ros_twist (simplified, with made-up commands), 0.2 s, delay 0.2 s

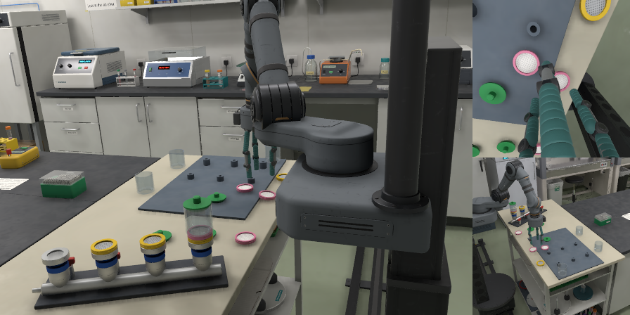R 346 -359 84, 0 1 -100, -52 -86 -1, 66. Base. Camera -51 910 564, 33 -89 -31, -94 -33 -6

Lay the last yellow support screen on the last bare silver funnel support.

twist: {linear: {x: -0.064, y: -0.216, z: -0.042}, angular: {x: 0.00, y: 0.02, z: 0.02}}
gripper: {position: 0.066}
cmd_vel: {linear: {x: 0.000, y: 0.000}, angular: {z: 0.00}}
